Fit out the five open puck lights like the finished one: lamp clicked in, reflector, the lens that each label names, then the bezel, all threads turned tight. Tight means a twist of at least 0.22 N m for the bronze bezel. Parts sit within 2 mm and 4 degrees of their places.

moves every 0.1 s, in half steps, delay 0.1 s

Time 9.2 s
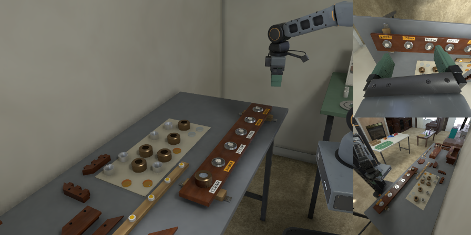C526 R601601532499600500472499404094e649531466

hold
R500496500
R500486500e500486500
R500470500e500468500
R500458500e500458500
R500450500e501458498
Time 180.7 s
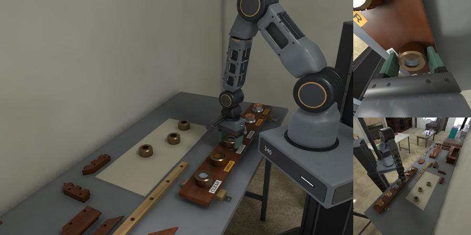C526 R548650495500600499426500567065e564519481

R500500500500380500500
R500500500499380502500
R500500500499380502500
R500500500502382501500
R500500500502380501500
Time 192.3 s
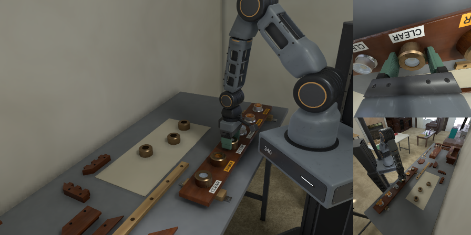C526 R548651495500600500453500412065e564519482

R500500500500380500500
R500500500499380502500
R500500500499380502500
R500500500502388501488
R500500500502426501500
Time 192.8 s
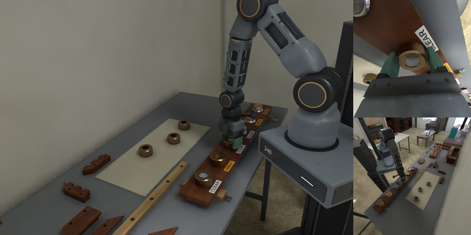C526 R548651495500600499559499419065e564519482

R500500500500476500500
R500500500500540500500
R500500500500592500500
R500500500500614500500
R500500500498618499500
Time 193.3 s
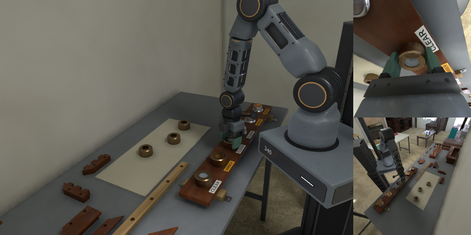C526 R548651495499600500539500408057e564519482

R500500500498618499494
R500500500498618499500
R500500500498618499500
R500500500498618499500
R500500500498618499500
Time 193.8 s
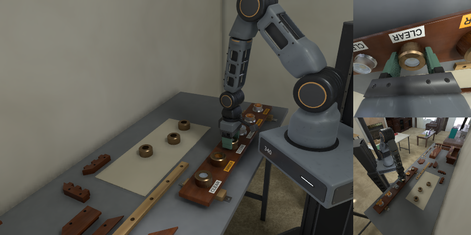C526 R548651495500600500436500423057e563519482

R500500500500618500500
R500500500500618500500
R500500500500616500500
R500500500500616500500
R500500500500618500500
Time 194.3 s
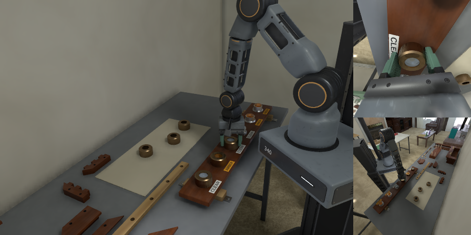C526 R548651495500600500402500522057e563519482

R500500500500618500500
R500500500498614499500
R500500500498592499500
R500500500500568500500
R500500500500540500500
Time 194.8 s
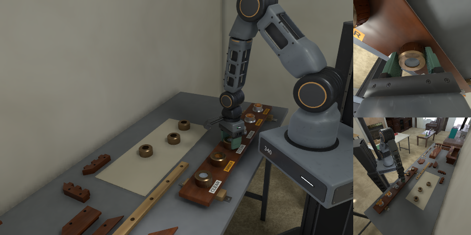C526 R548651495500600500462500592057e563519482

R500500500498524499500
hold
R500500500500506500500
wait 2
R500500500500504500513
hold
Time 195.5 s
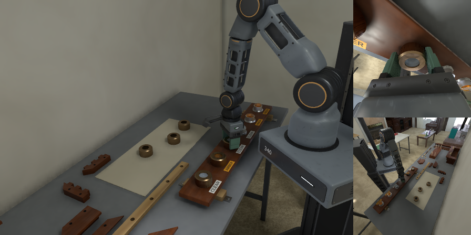C526 R548651495499600500475500597057e563519482

hold
hold
hold
hold
R500496500
R500474500
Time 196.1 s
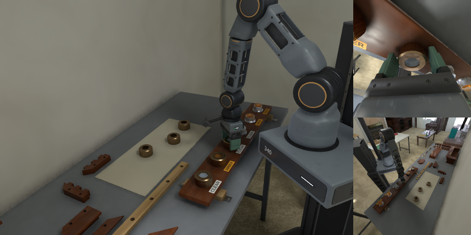C526 R548651495499600500476500597070e563519482

R492454501500496500500
R456454504500476500500
R416468509500450500500
R390484512500426500500
R383494511500410500500
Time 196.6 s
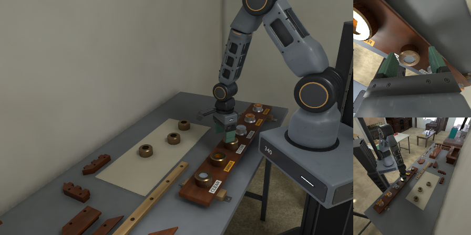C526 R539642496499600500459500591070e565515475

R383498511500402500500
R383500511500400500500
R383502511499400502500
R382502510499402502500
R382502510502402501500
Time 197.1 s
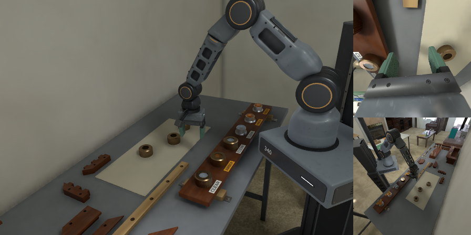C526 R507641499500600499403500524070e552524474

R383502511502400501500
R382502513499400502500
R385506513499404502500
R393514512500418503500
R407522510500436503500
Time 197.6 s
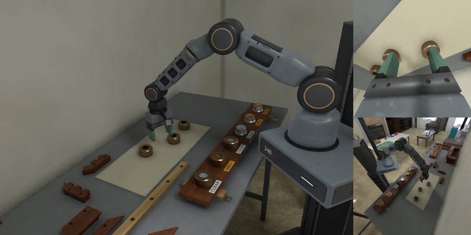C526 R475642502500600499422499437070e538543474

R437530507502464501500
R466532505502486501500
R488520503
R497508500
hold
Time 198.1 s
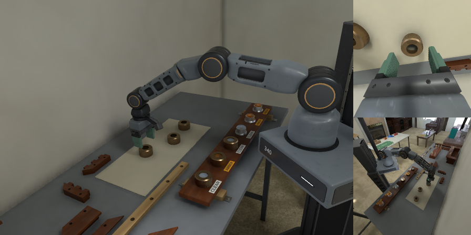C526 R461648503500600499446499416070e531562475

R500500500
R500502500
R500518500
R500534500
R500542500
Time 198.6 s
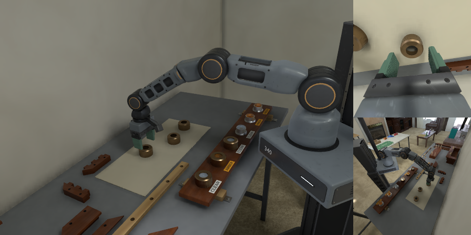C526 R461651503499600499446499416070e531563475

R502540501
R500530500
R500520500500500500481
R500510500
R500506500
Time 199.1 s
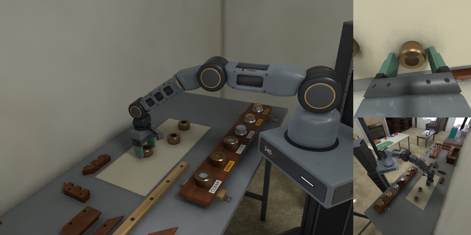C526 R461659503500600499446499416070e530570475

hold
R500500500
hold
hold
R500500500500500500494
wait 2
R502472501
R506444502500494500500
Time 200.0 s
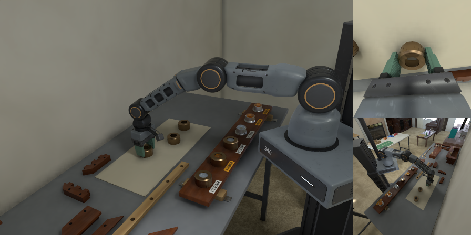C526 R461659503500600499446499416057e530571475

R525418504500474500500
R551414509500452500500
R583428516500434500500
R611454519498422499500
R624478522498416499500
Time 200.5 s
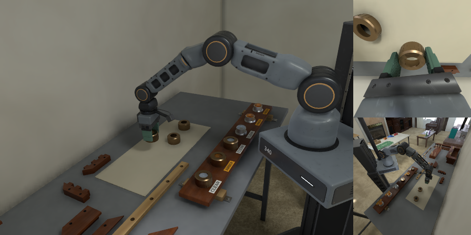C526 R471641505499600500475499403057e537547476

R629492523501414498500
R629498523501414498500
R629500523501414498500
R629500523501414498500
R629500523500414500500
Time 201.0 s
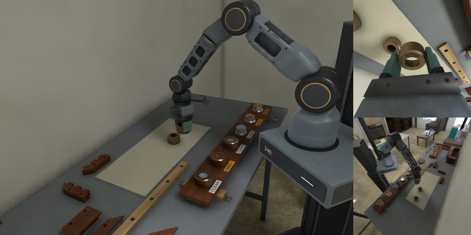C526 R505638511499600499551500414057e553527479

R629500523498414499500
R629500523501414498500
R629500523501416498500
R627500521501418498500
R617502521500432500500
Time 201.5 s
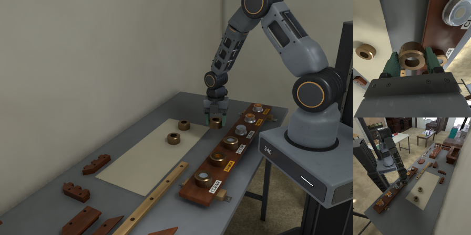C526 R540638518499600499597501477057e569517484

R602504518500450500500
R575508514501472498500
R548512509
R524510505
R508504503
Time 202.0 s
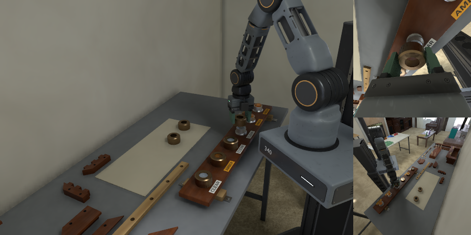C526 R563640522499600500599501516057e581515488

hold
R500500500
R500502500
R500514500
R500524500
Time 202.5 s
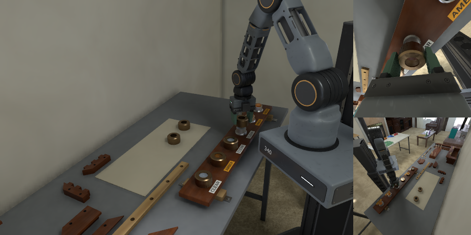C526 R564641522499600500599501516057e581515489

R500530500
R500530500
R500524500
R500518500
R500512500
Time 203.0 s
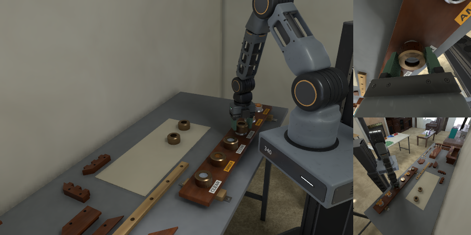C526 R564648522500600500599500515057e579520494

R500508500
R500504500500498500500
hold
hold
R500504500500550500500
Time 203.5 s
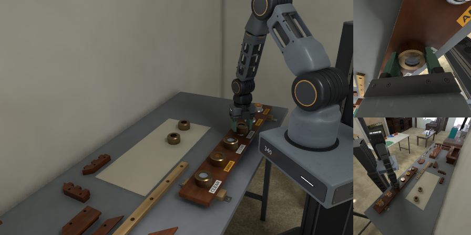C526 R564649522500600500599500516057e578521495

R500504500500598500500
R500504500500616500500
R500504500500618500500
R500504500500620500500
R500504500500620500500
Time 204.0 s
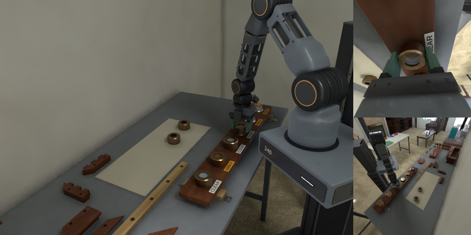C526 R564649522500600500574500433057e578521495

R500504500500618500500
R500504500498618499500
R501504498498620499500
R501504498500620500500
R501504498500620500500
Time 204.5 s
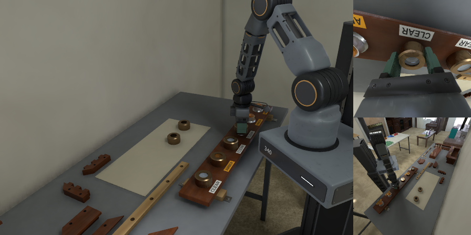C526 R564650522500600500474500403057e578521495

R501504498498620499500
R501504498497618500500
R501504498500618500500
R501504498500620500500
R501504498500620500500
